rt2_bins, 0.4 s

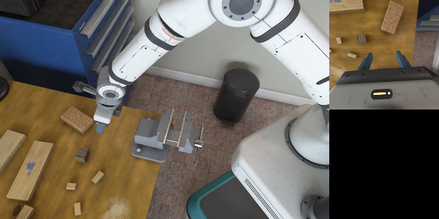R 482 468 129, 23 17 -96, 76 -64 7, 68. Camera 10 557 823, 48 -34 -81, -52 -85 5

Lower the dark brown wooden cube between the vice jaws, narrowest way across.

0 116 191 105 103 161 118 97
